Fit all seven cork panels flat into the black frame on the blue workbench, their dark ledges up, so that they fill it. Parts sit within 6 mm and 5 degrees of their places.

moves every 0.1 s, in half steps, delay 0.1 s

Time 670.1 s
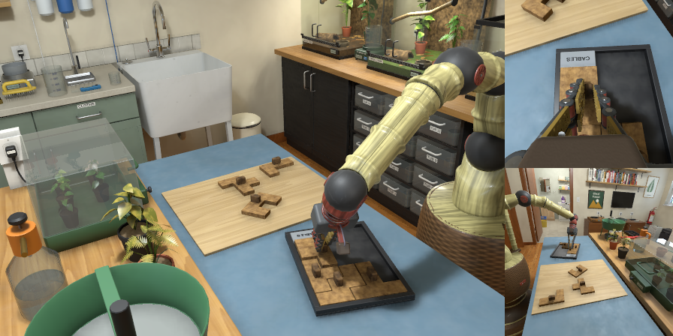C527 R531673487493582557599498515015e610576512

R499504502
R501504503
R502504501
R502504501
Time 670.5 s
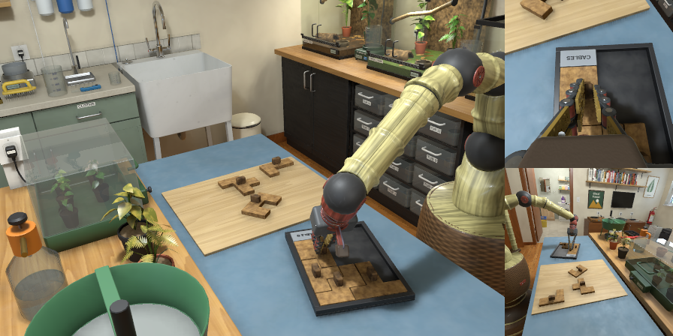C527 R531674487493582557599498515015e609577512

R501496503
hold
hold
hold
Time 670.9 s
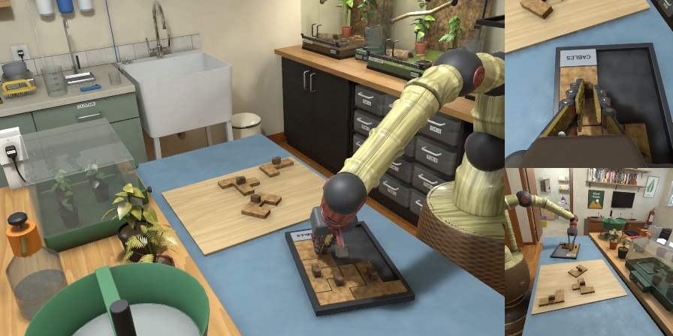C527 R531674487493582557599498515015e609576512

R502496501
hold
R502496501499500502512
hold
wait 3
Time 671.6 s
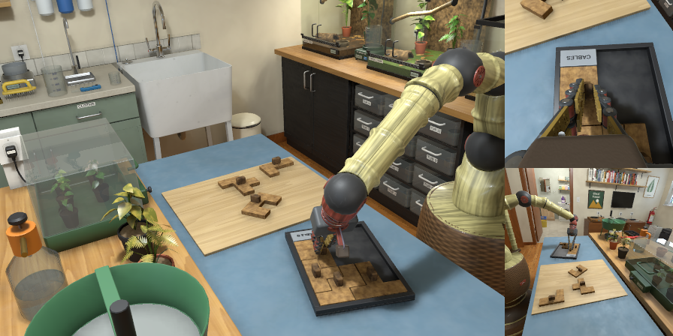C527 R531674487493582557599498515022e609576512

hold
R504496502
R504482502
R503464503
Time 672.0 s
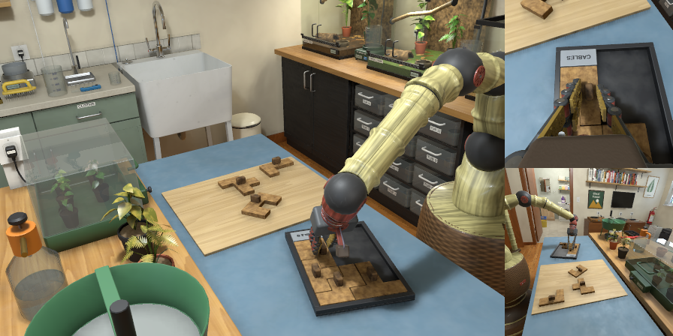C527 R531674487493582557599498515027e610576512

R497440512496496498500
R492428525492490499513
R478430549480480501500
R467446571468468504500
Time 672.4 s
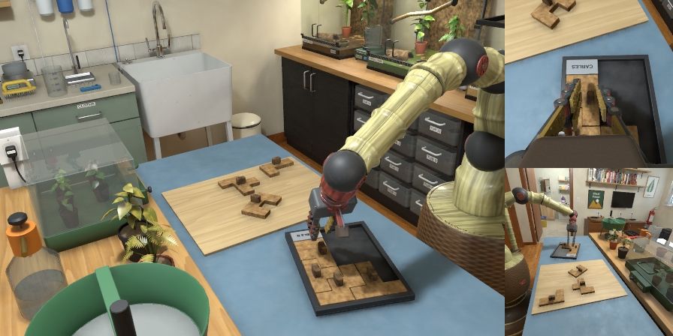C527 R528662491489586551597499522027e615569519

R460464587462460508500
R462476588464458515500
R464484584467456523500
R464488583471456529500
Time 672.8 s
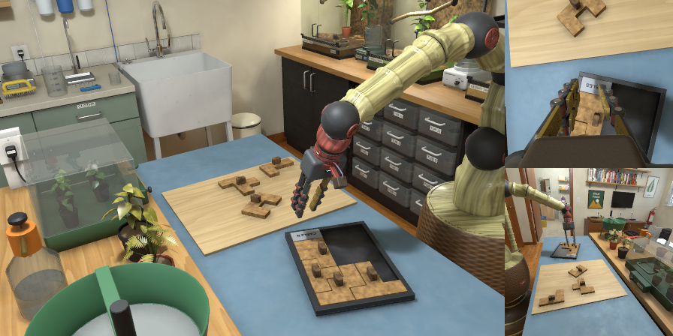C527 R519657510467593518584520550040e630560539

R466492590478456532500
R466496594486456535500
R468496601496458535500
R469496604508460533500
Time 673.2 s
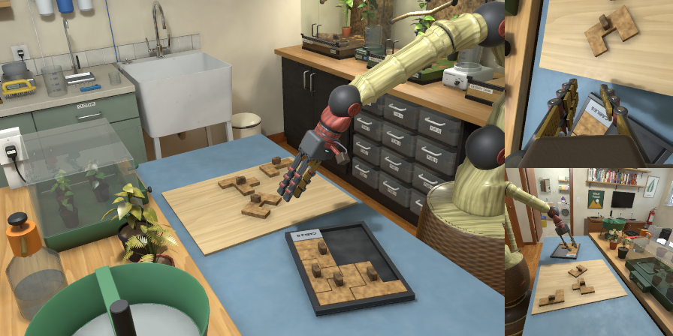C527 R513656527447585498562541567040e645558550

R472496612522462526500
R474498623534464516500
R475496630545466507500
R479498632549468501500
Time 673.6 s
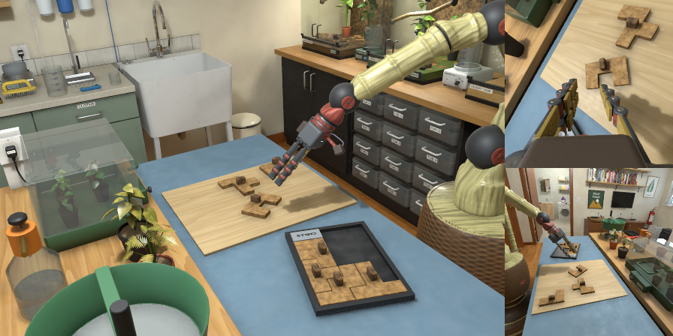C527 R507656550437578498537532587040e646558553

R485498632548466498500
R490498636546462493500
R497500630536462491500
R500500617524462488500
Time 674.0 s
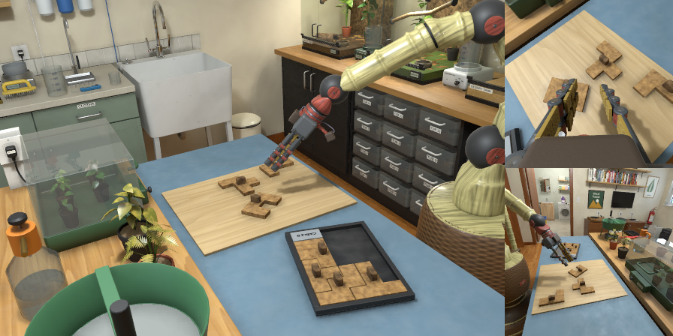C527 R504655576439579505512503599040e641558556

R503500605513464488500
R506500606507460488500
R510504614502454490500
R513510617498450495500
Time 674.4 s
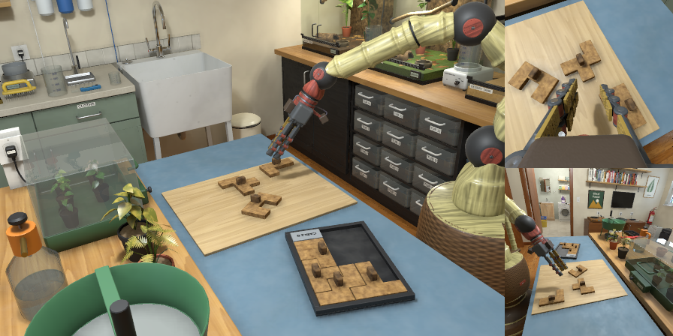C527 R505656598446584492484498599040e633561564

R515516612497452501500
R516524593498462504500
R514530571500470504500
R511532543500482504500
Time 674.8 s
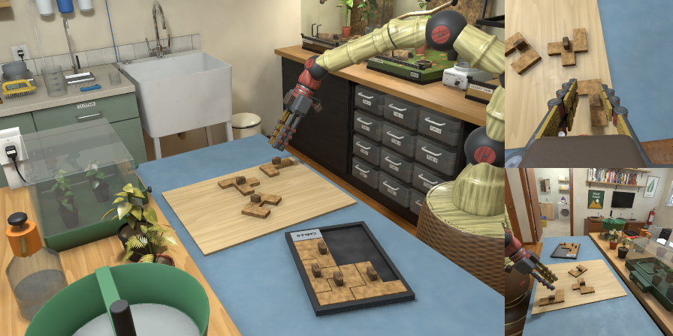C527 R507661617449582475457501590040e623567577

R506530522501490503500
R504518506
R503506499
hold
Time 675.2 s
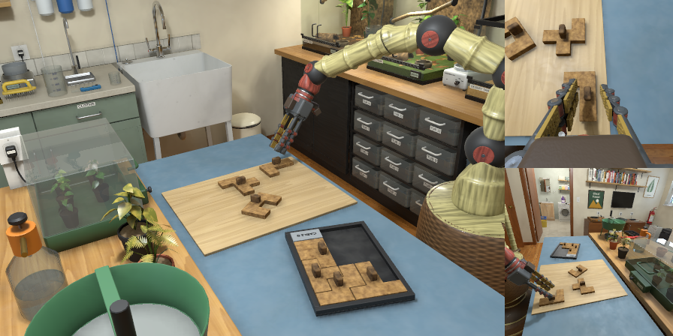C527 R508666621449582473453500588040e621570580

hold
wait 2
R502498496
R502498494
hold
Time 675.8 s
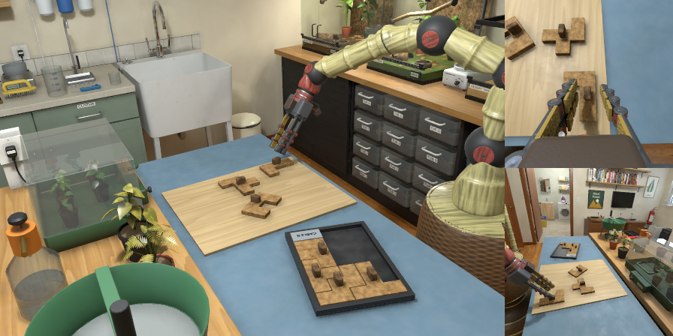C527 R508666620449582473453500588040e621570580

R502496496
hold
hold
R500506494499502502488
R499518491
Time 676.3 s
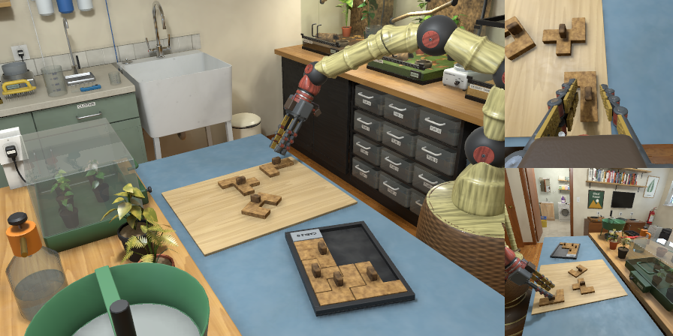C527 R508666620449582473453500588040e621570580

R499530491500502500500
R499530497
R501528498
R503520499
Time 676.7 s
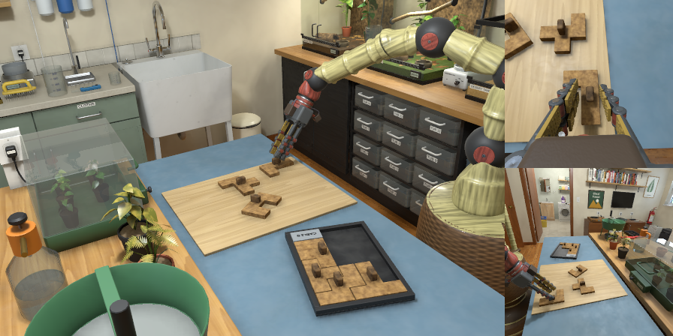C527 R507673619449582473454500589028e620572581

R503510499
hold
hold
R501496498500500500480
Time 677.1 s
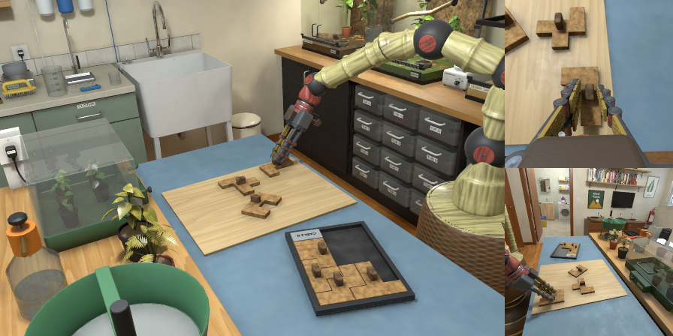C527 R507675619449582473454500589028e620573581

hold
hold
hold
hold
hold
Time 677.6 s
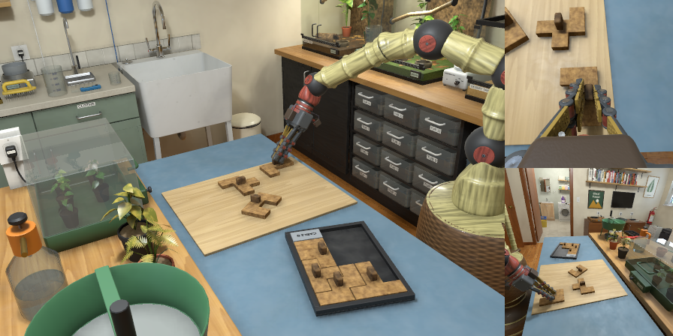C527 R507675619449582473454500589016e619573581

hold
hold
R503494499
R503484499
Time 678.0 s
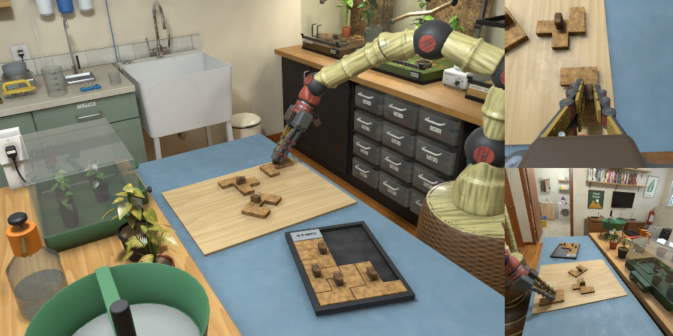C527 R507675619449582473454500589015e619573581

R503470499
R501456498
R501450498
R502452496
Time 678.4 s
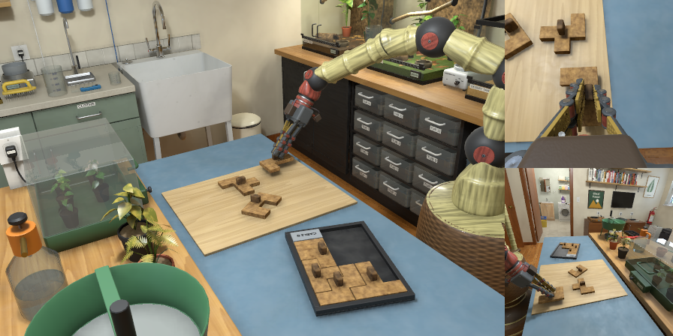C527 R507667619449582474454500589015e621570580

R503462497
R503478499
hold
R501496498
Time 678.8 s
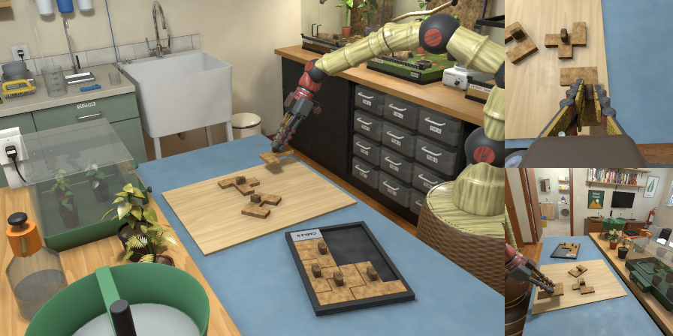C527 R507663619449582473454500589015e622568579

hold
hold
hold
R496488490500504500500
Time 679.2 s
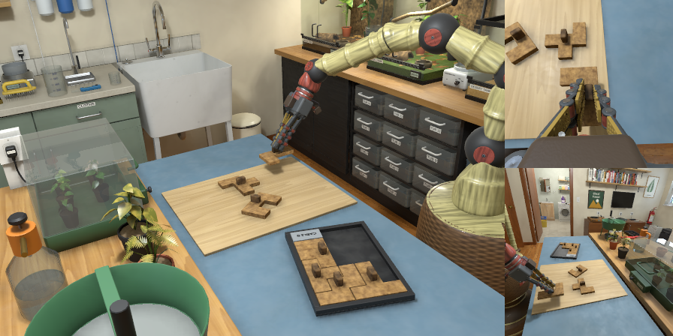C527 R507663619449582473454500589015e622568579

R486480477500508500500
R471474456500514500500
R458478438500520500500
R448482416501528503500
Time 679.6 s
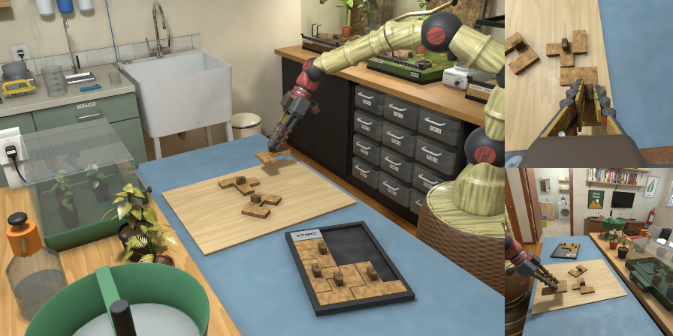C527 R500659610447582480464500593015e623566575

R442486399501534503500
R443490384499540502500
R449490380497542501500
R462494385497540501500
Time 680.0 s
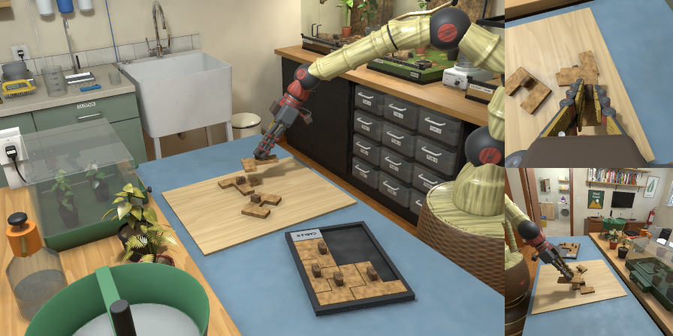C527 R491658590443582493488500599015e623562564

R472494394499536502500
R482496400499534502500
R492496404497534501500
R500496405496534500500
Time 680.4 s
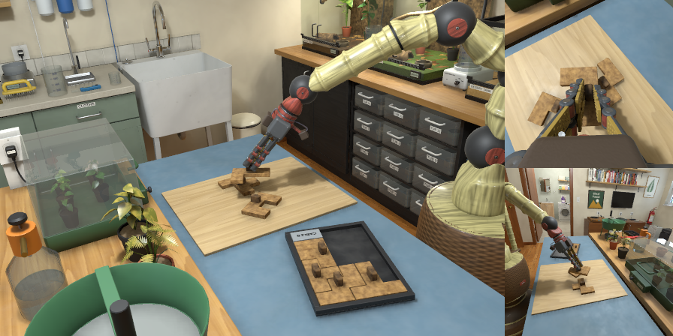C527 R486658567443582509515499599015e622558556

R508496400497538501500
R517496390498542499500
R530498383498546499500
R542496381497546501500
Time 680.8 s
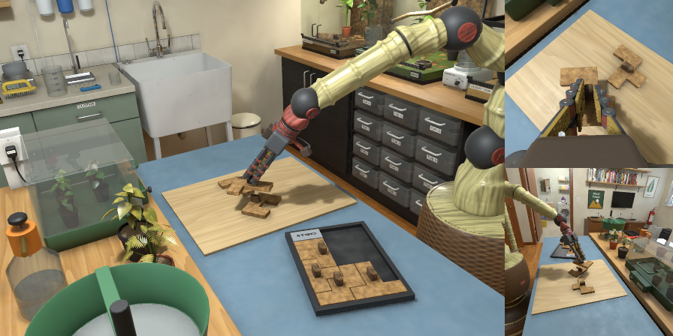C527 R489658547448582523539499592015e622561547

R554498382497546501500
R566498386497544501500
R574500392496542498500
R581500397496540498500
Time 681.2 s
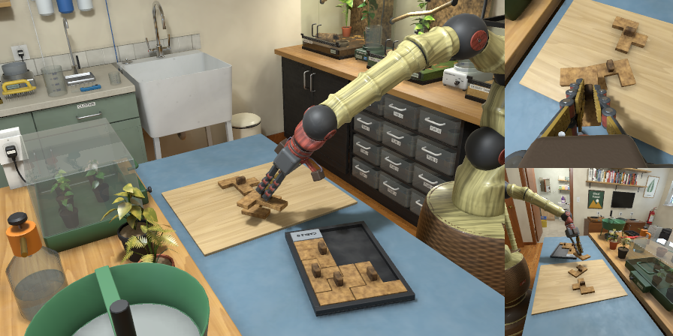C527 R502658524456581538565500576015e622563538

R587498402496540498500
R595500405499538497500
R598500408499538497500
R603502412497536497500
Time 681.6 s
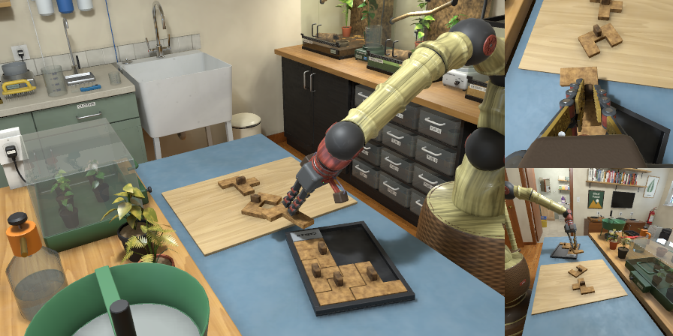C527 R522658502469581549584500554015e623564529

R605504417496534498500
R610504421496534498500
R611506424497532497500
R612510427497530497500
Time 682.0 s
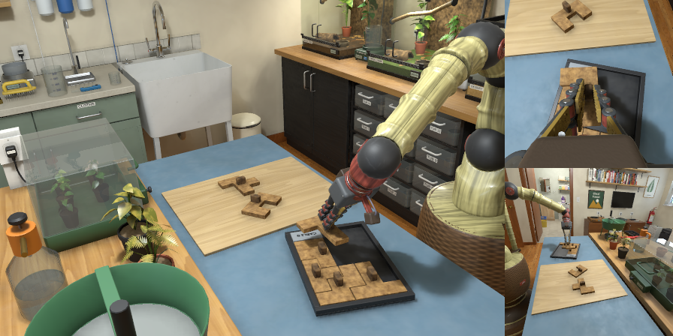C527 R541659487478581554593501537015e625565521

R607514433497528497500
R599518443497526497500
R579524454497522497500
R555534471497516497500
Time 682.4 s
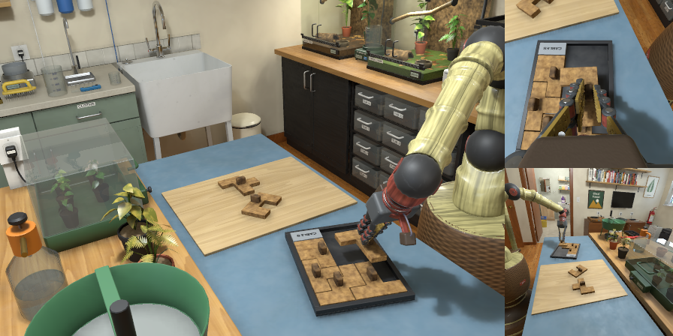C527 R562663474488582556598501519015e628567515

R532540485
R515536495499504497500
R504522500
Re498542499
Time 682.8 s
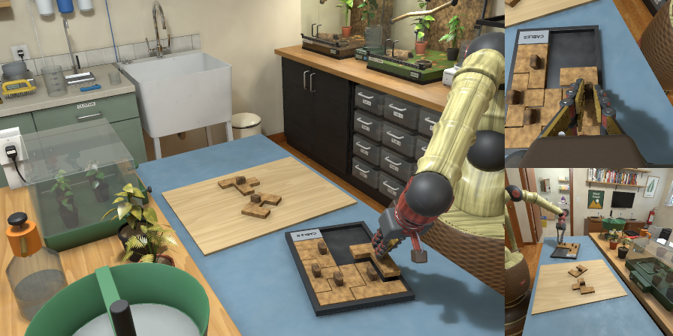C527 R564670473491582557599500517015e627569512

R501500503
Re501534503
Re500530500
Re499524497
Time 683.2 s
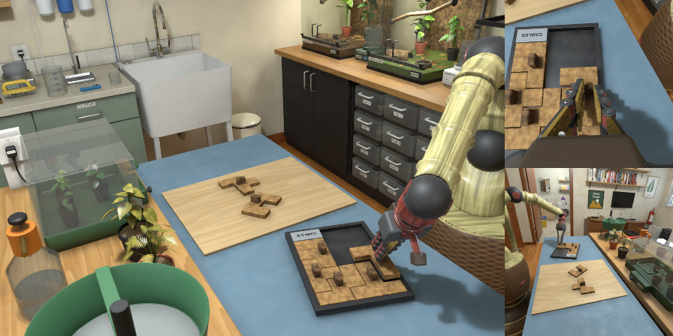C527 R564670473491582556599500517015e628572513

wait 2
Re497518497
R503496503
R502496505
R502496505
hold
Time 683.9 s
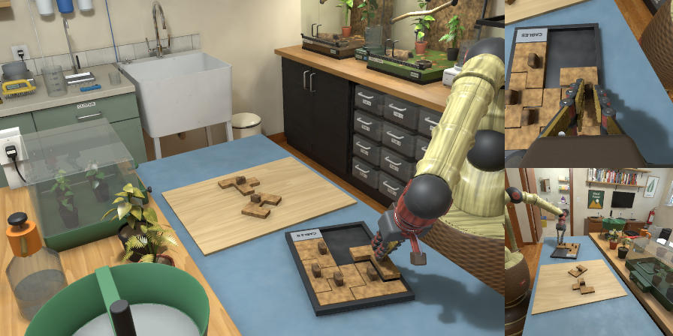C527 R564670473491582556599500517015e628572513

hold
hold
Re495518496
R499494502503502499500
R499496502
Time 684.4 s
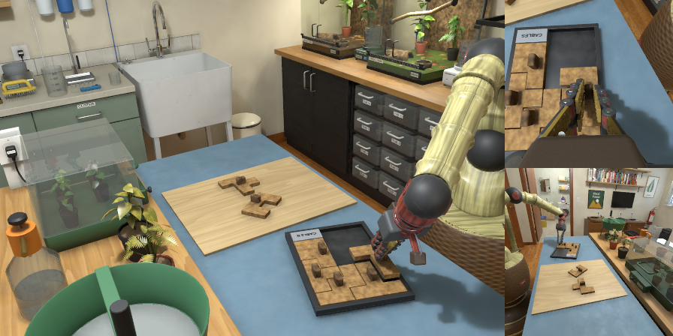C527 R564670473492582557599499516015e628573513

R502500501
R502504501
R504504502
R501504503
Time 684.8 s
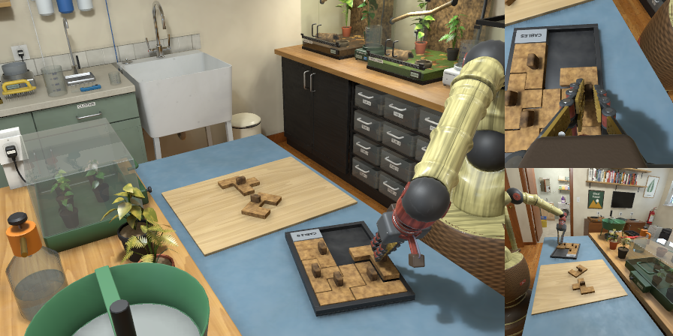C527 R564671473492581557599499516015e627573512

R501504503
R502506501
R504506502
R504506502
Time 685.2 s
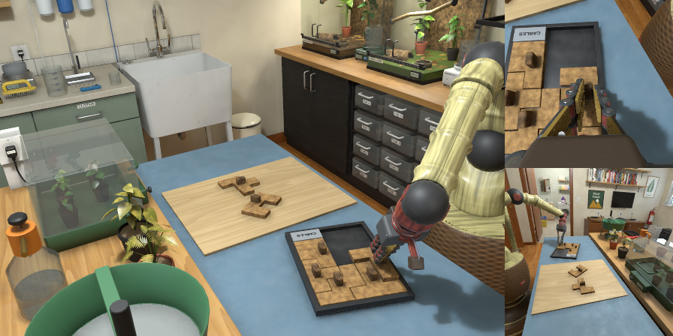C527 R564673473492581557599499516015e627574512

R502504501
R502504501
R502504501
R502504501
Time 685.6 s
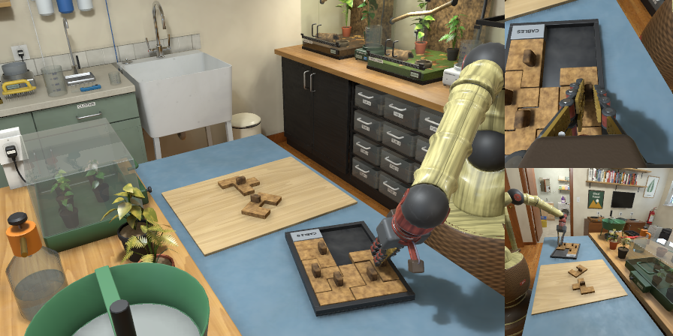C527 R564675473492581557599499516015e626574511

R502504501
R501496503
hold
hold
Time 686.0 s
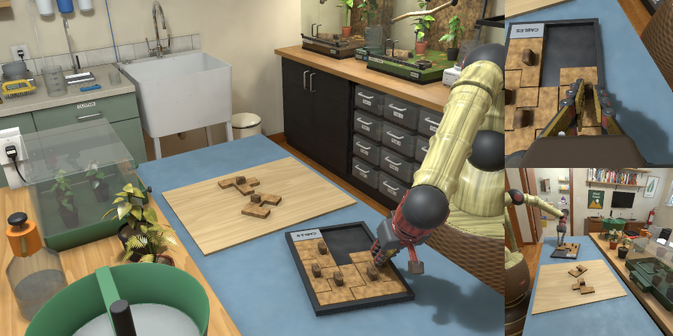C527 R564675473492581557599499516015e626574511

hold
hold
hold
R502496501500500500512
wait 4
